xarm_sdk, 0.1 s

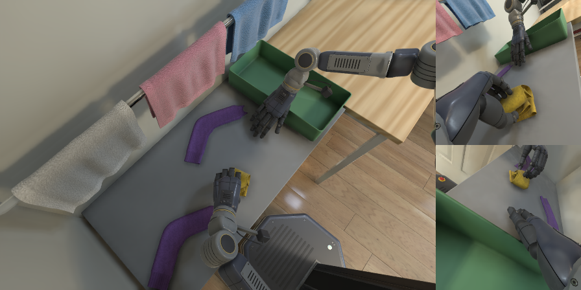R 462 -277 11, 0 -5 -100, 4 100 -5, 29, tips 56 104 75, 26 143 97, 4 153 102, -17 145 98, -40 123 85. L 410 17 41, 18 -36 -92, -55 74 -40, 36, tips 14 -21 125, 21 -73 125, 4 -72 125, -13 -73 122, -28 -75 110. Camera 315 171 775, 28 -28 -92, -74 -67 -3
right.set_servo_cartesian([461.7, -277.4, 10.7, -177.1, 0.1, 177.8])
right.set_gripper_position(261)
right.move_thumb(56.1, 103.6, 74.7)
right.move_index(26.4, 143.2, 96.5)
right.move_middle(4.3, 152.8, 101.9)
right.move_ring(-17.4, 144.9, 97.8)
right.move_little(-39.9, 122.5, 85.3)
left.set_servo_cartesian([409.9, 16.6, 40.7, -156.5, -3.5, -144.8])
left.set_gripper_position(320)
left.move_thumb(14.5, -21.3, 124.7)
left.move_index(21.1, -72.5, 125.4)
left.move_middle(4.2, -72.5, 125.1)
left.move_ring(-12.7, -73.3, 122.0)
left.move_little(-27.7, -74.9, 109.5)

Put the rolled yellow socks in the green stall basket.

right.set_servo_cartesian([461.7, -277.5, 10.6, -177.1, 0.1, 177.8])
right.set_gripper_position(256)
right.move_thumb(56.0, 103.9, 74.8)
right.move_index(26.5, 143.0, 96.6)
right.move_middle(4.3, 153.3, 101.5)
right.move_little(-40.1, 122.3, 84.9)
left.set_servo_cartesian([406.9, 20.2, 41.7, -160.7, -3.5, -145.1])
left.set_gripper_position(378)
left.move_thumb(15.0, -17.2, 124.7)
left.move_index(21.2, -76.7, 125.5)
left.move_middle(4.2, -76.6, 125.1)
left.move_ring(-12.7, -76.9, 122.0)
left.move_little(-27.7, -79.1, 109.5)
